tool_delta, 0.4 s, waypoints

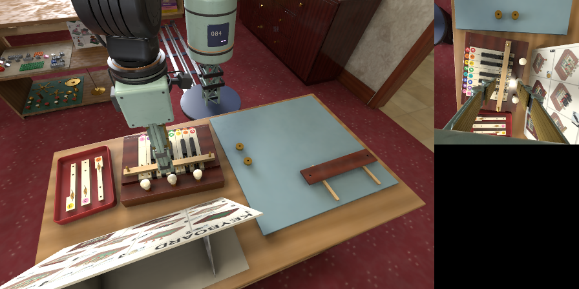R -126 432 310, -1 100 -1, 25 -1 -97, 64. Camera 1332, 2 78 62, 100 -2 0

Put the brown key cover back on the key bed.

R650522498501500498502
